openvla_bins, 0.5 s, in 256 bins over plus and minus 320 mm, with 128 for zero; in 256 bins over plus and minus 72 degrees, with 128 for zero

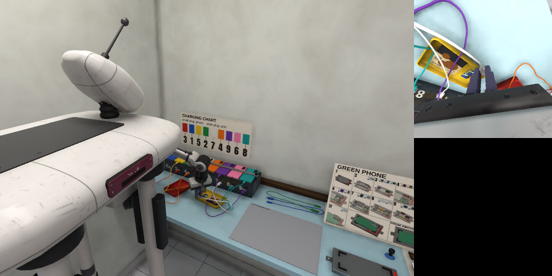R -46 304 1183, -12 82 56, -92 13 -38, 11. Base. Camera 752, 2 -94 -34

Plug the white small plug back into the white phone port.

123 92 146 139 164 143 0 128 128 128
